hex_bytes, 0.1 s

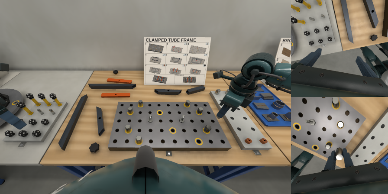R 311 371 284, 0 100 1, 71 -1 70, 23. L -431 300 209, 0 100 0, 90 0 -44, 110. Base. Head 0 45. Camera 1354, 0 71 71, 100 0 0

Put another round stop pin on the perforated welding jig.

80B6B4807800800800FEE800800800800800800000800800800800800
